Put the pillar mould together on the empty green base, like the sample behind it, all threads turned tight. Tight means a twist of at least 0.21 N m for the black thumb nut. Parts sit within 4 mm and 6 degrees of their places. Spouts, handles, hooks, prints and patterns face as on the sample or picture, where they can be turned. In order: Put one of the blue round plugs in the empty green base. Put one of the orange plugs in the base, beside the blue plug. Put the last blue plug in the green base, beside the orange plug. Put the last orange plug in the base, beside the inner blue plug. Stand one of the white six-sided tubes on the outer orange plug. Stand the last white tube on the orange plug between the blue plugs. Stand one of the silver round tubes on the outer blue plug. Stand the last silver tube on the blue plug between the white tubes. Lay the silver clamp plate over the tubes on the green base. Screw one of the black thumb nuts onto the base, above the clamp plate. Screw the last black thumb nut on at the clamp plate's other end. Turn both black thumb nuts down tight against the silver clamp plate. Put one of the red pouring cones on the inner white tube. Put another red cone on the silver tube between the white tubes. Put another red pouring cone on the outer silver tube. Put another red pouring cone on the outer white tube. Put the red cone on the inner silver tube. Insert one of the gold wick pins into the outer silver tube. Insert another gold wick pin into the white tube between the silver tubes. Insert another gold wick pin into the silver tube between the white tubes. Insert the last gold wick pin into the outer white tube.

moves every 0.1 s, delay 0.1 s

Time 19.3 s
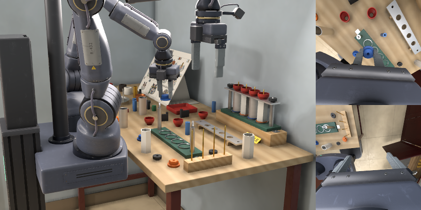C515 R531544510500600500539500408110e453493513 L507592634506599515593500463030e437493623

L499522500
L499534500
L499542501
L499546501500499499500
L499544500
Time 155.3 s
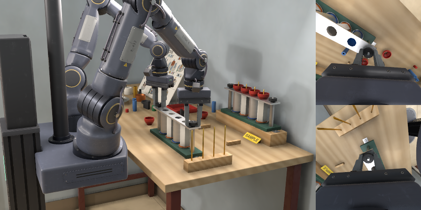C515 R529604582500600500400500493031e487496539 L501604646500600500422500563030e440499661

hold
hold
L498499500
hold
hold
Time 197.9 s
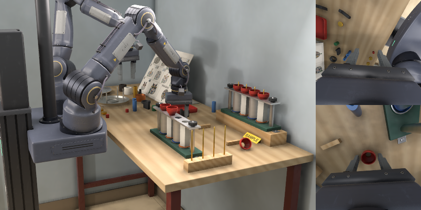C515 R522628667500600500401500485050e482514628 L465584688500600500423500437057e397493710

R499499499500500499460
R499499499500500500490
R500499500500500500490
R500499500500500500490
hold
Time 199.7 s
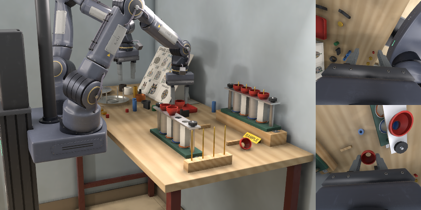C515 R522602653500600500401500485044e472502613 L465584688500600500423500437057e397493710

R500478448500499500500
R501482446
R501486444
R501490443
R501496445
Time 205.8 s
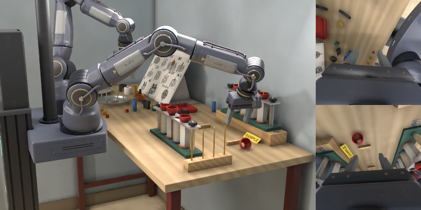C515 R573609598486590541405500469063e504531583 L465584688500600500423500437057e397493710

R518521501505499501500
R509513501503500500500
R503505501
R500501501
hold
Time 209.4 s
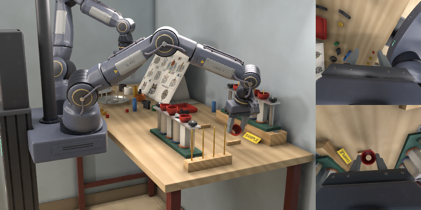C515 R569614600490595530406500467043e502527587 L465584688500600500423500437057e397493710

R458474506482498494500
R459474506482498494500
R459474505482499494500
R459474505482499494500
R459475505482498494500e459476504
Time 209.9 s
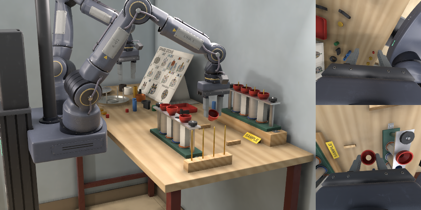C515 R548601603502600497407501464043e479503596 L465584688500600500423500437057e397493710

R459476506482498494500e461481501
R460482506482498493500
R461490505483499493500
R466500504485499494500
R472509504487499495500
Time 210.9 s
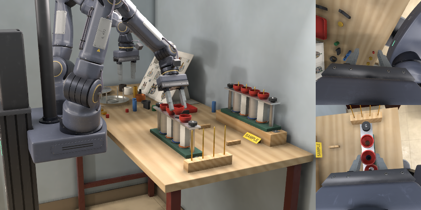C515 R518598607520586454409500460043e457494605 L465584688500600500423500437057e397493710

hold
hold
hold
hold
hold
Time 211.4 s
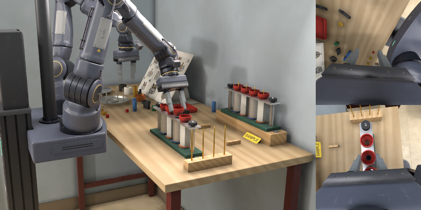C515 R518598607520587454409500460043e457494605 L465584688500600500423500437057e397493710

hold
hold
hold
R500500500
R500502500
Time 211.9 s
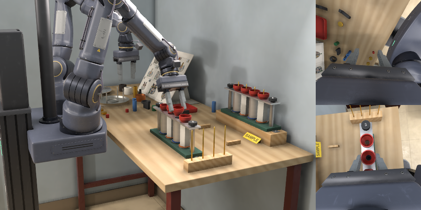C515 R518598607520587454409500460043e457494605 L465584688500600500423500437057e397493710

R500504499499500500500
R500506499
R500508500
R499508500500499499500
R499506499
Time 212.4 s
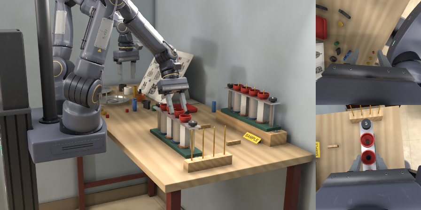C515 R519601607520586453409499460043e458495608 L465584688500600500423500437057e397493710

R499504499500500500500
hold
hold
R499501500500500500514
hold
hold
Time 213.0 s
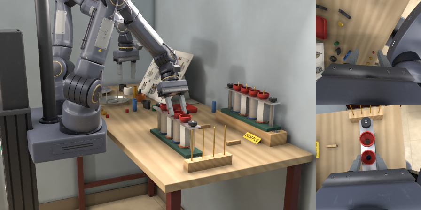C515 R519602607521586453409500459043e459495609 L465584688500600500423500437057e397493710

hold
hold
hold
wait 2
R499498499
R499496499
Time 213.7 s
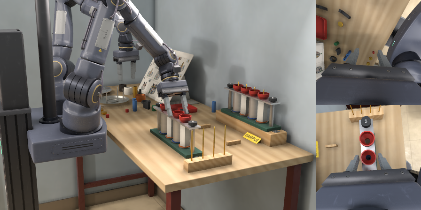C515 R519603607521586453409500459057e459495610 L465584688500600500423500437057e397493710

R499489500
R499481500500500500467
R500471497501500500500
R501465493502500501500
R501468484504500502500
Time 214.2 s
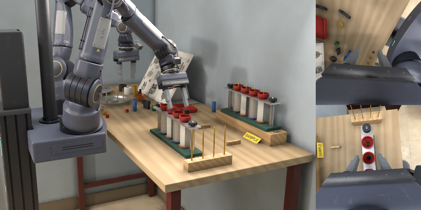C515 R519593607521586454409500459057e456493604 L465584688500600500423500437057e397493710

R503476475506500503500
R505486463508500504500
R506493456510500505500
R506497451511500505500
R507499450512500505500
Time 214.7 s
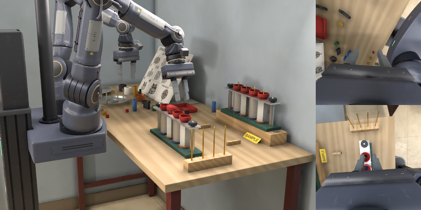C515 R521584589514594468409500459024e450492582 L465584688500600500423500437057e397493710

R507500450512500505500
R507499450512500505500
R506500452511500505500
R506502453511500505500
R505509461510500504500
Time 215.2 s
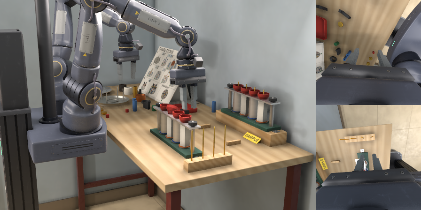C515 R525585561504600491409500459024e452494576 L465584688500600500423500437057e397493710

R504516467508500504500
R502520478505500503500
R501519488503499501500
R500512495
R499507498
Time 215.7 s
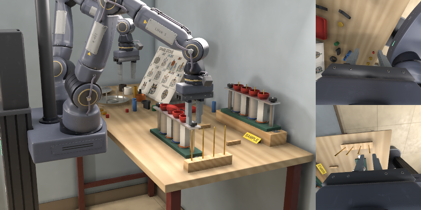C515 R527593550500600501409500459024e464497579 L465584688500600500423500437057e397493710

hold
hold
hold
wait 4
R498501501
R498504502
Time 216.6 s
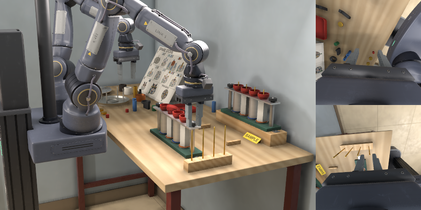C515 R527595550500600500409500459024e465498579 L465584688500600500423500437057e397493710

R497510503500501500500
R497515502500501500476
R498513501
R499507500
R499502501
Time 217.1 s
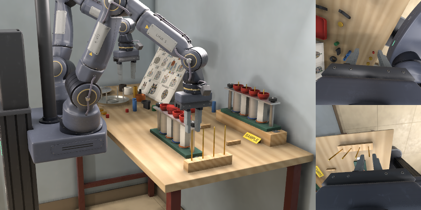C515 R526601551500600500408500460023e468499580 L465584688500600500423500437057e397493710

hold
hold
hold
R499498500
R499496500
R499489500
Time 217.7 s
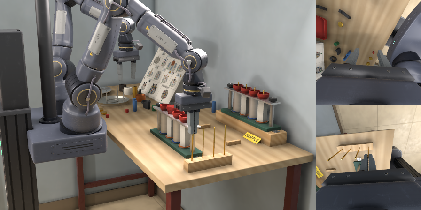C515 R526601551500600500408500460003e468499580 L465584688500600500423500437057e397493710

R499481500
R498471502
R497462504
R496456510
R495455516
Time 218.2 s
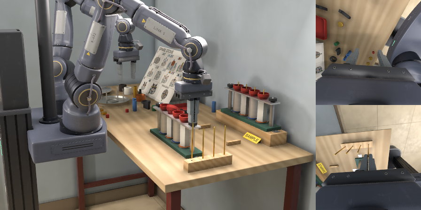C515 R526589552500600500408500460003e461496578 L465584688500600500423500437057e397493710

R493458525
R491462533499500500500
R488468541
R487474545
R487478548
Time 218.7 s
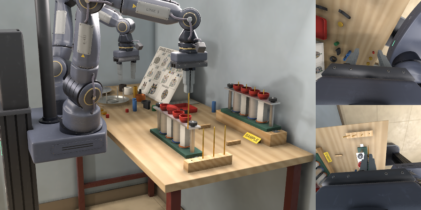C515 R523569566500600499408500460003e446494570 L465584688500600500423500437057e397493710

R487481549
R486484551
R486488550
R486492552500499500500
R486496551
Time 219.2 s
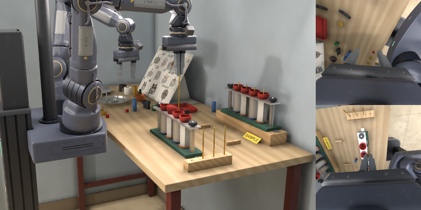C515 R516560592500600499408500460003e443495566 L465584688500600500423500437057e397493710

R486498551500500500500
R486499552
R486501552500500500500
R486503549
R488509540
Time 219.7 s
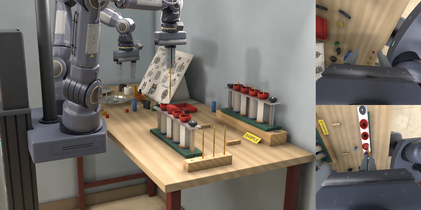C515 R510559620500600498409499459003e447493574 L465584688500600500423500437057e397493710

R491516532e504497521
R494519519
R496519509
R498514502
R499507500
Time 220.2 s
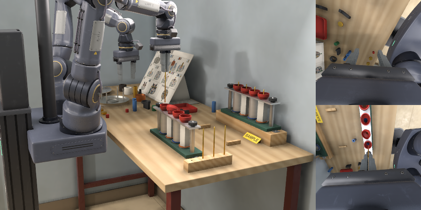C515 R506567634500600498409499459003e450492583 L465584688500600500423500437057e397493710

hold
R499500500
hold
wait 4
R499502499500500499500
R499506498
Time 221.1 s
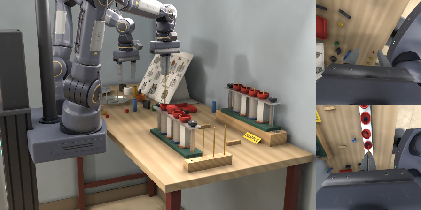C515 R506569634500600498409500459003e450492584 L465584688500600500423500437057e397493710

R499517498
R500529499
R500536500
R499538499
R498536499
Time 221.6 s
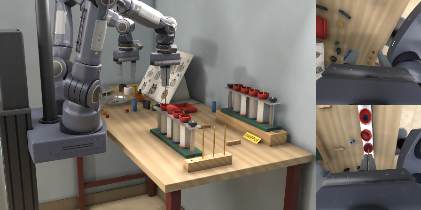C515 R506582634501600498409500459003e452492587 L465584688500600500423500437057e397493710

R499529499
R499520500
R499512500
R499506500
R499503500
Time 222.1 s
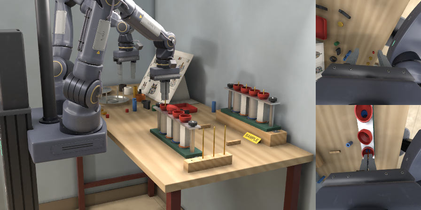C515 R506595634501600498409500459003e456493592 L465584688500600500423500437057e397493710

hold
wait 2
R499503499
R499505499
R499508499
R499510499
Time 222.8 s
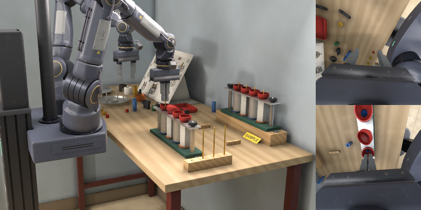C515 R506596634501600498409500459003e457493594 L465584688500600500423500437057e397493710

R499510499
R499508499
R498505499
hold
hold
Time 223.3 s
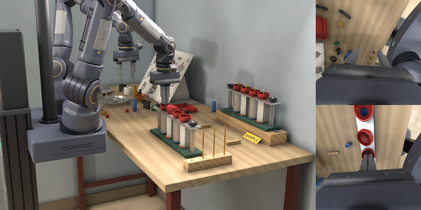C515 R506599634501600498409501459003e457493595 L465584688500600500423500437057e397493710

hold
R499502499
R499501499500500500518
R499500499
hold
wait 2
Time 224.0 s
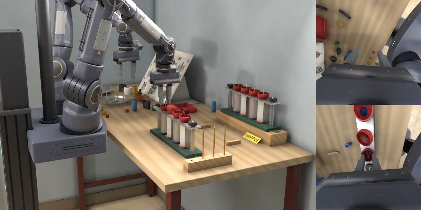C515 R506599634501600498409500459021e457493595 L465584688500600500423500437057e397493710

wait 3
R499498500
R499496499
R499489499
R500481497500500500503
R503475491
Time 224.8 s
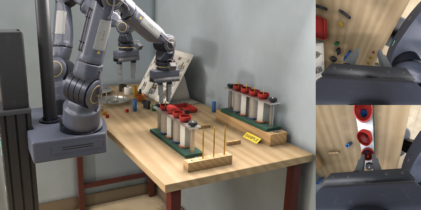C515 R506594634501600498409501459021e456493592 L465584688500600500423500437057e397493710

R506474483
R510480472
R514489461
R517496453
R518499450
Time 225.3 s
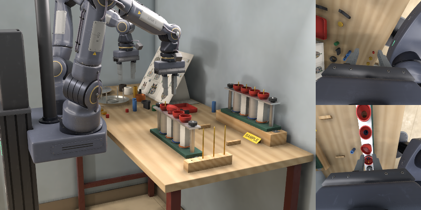C515 R512586620501600498409501459024e452493583 L465584688500600500423500437057e397493710

R518501450500500500500
R518501450
R518501450500500500500
R518501450
R519501450500500500500
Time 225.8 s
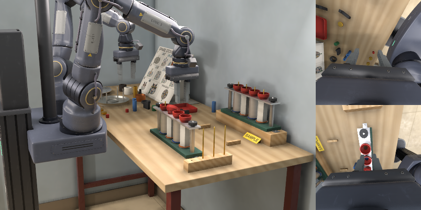C515 R521587593501600499409500459024e452494577 L465584688500600500423500437057e397493710

R519501449500500500500
R518501450
R518502451500500500500
R516505455
R514509460
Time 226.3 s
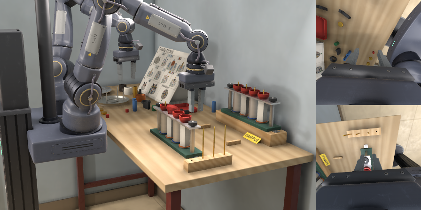C515 R532588567500600500409500459024e460496578 L465584688500600500423500437057e397493710

R510512470
R506513481500500500500
R503509491
R501505497
hold
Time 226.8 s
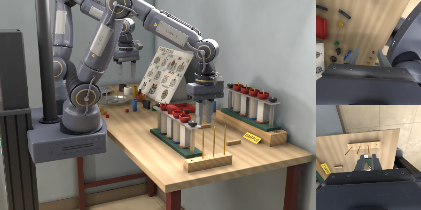C515 R536594555499600500409500459024e470500579 L465584688500600500423500437057e397493710

hold
hold
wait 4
R499502500
R499505500
R498511501
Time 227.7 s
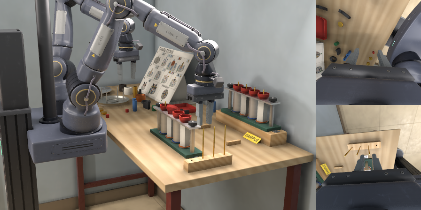C515 R536595555500600500409500459024e470500579 L465584688500600500423500437057e397493710

R498516501500500500477
R499514501
R499507501
R499502501
hold
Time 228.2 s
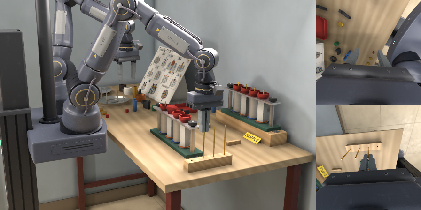C515 R536601555500600500409500459003e473502579 L465584688500600500423500437057e397493710

hold
R499498500
R499496500
R499487500
R498477501
R498466503
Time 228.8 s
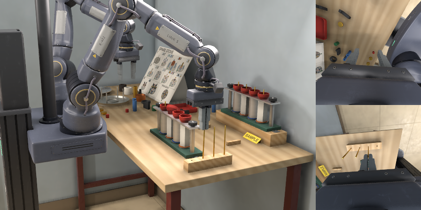C515 R536598555500600500409500459003e472501579 L465584688500600500423500437057e397493710

R497457506
R494453513
R491452520
R488454529
R486458535
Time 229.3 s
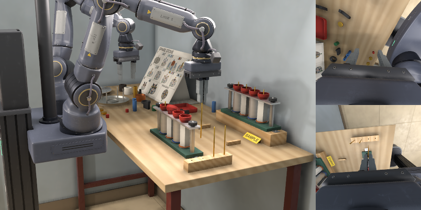C515 R533575562500600500409500459003e461496577 L465584688500600500423500437057e397493710

R484465540
R483470545
R481479548500500500500
R480488550
R479494553500500500500
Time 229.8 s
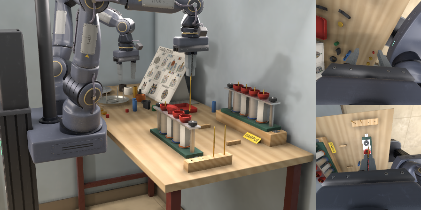C515 R525560585500600499409500459003e449494572 L465584688500600500423500437057e397493710

R479498554499500499500
R479499554
R479501553
R481507546500500500500
R485514536
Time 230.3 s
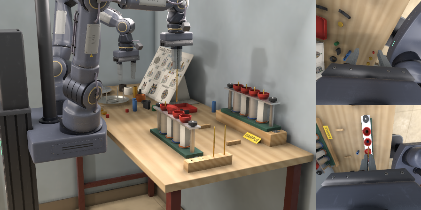C515 R514560615501600498409500459003e448493574 L465584688500600500423500437057e397493710

R490520524500500500500
R494522513
R497516505
R498508501
hold
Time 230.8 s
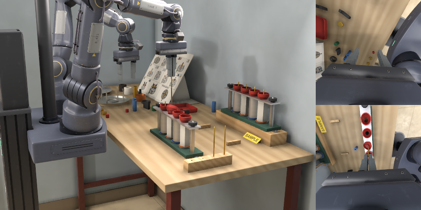C515 R512569622501600497409500459003e450493577 L465584688500600500423500437057e397493710

R499500499
hold
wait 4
R499502500
R500507500
R500518499
